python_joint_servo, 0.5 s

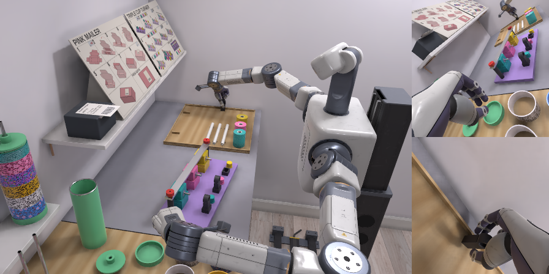R joints 98 60 -120 50 67 -80 71, 512 -716 48, -33 -5 -94, 13 -99 0, 30, tips 15 24 124, 24 69 125, 6 69 126, -10 40 66, -21 39 60. L joints 34 87 -28 90 137 -68 -66, 489 424 172, 17 -29 -94, -47 81 -34, 5, tips 15 -37 124, 24 -57 125, 6 -56 126, -10 -40 66, -22 -39 60. Torso joints 579. Base. Camera 290 1060 861, 15 -85 -50, -98 -18 1
right.servo_j([1.708, 1.054, -2.102, 0.873, 1.164, -1.400, 1.243])
right.gripper.move(0.030)
right.move_thumb(0.015, 0.024, 0.124)
right.move_index(0.024, 0.069, 0.125)
right.move_middle(0.006, 0.069, 0.126)
right.move_ring(-0.010, 0.040, 0.066)
right.move_little(-0.021, 0.039, 0.060)
left.servo_j([0.599, 1.511, -0.487, 1.574, 2.397, -1.183, -1.149])
left.gripper.move(0.005)
left.move_thumb(0.015, -0.037, 0.124)
left.move_index(0.024, -0.057, 0.125)
left.move_middle(0.006, -0.056, 0.126)
left.move_ring(-0.010, -0.040, 0.066)
left.move_little(-0.022, -0.039, 0.060)
torso.move(0.579)
base.move(0.000, 0.000, 0.000)

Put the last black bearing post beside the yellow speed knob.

right.servo_j([1.707, 1.053, -2.102, 0.871, 1.164, -1.399, 1.243])
right.gripper.move(0.015)
right.move_thumb(0.015, 0.032, 0.124)
right.move_index(0.024, 0.060, 0.125)
right.move_middle(0.006, 0.059, 0.126)
left.move_middle(0.006, -0.056, 0.125)
left.move_ring(-0.010, -0.041, 0.066)
left.move_little(-0.021, -0.039, 0.060)
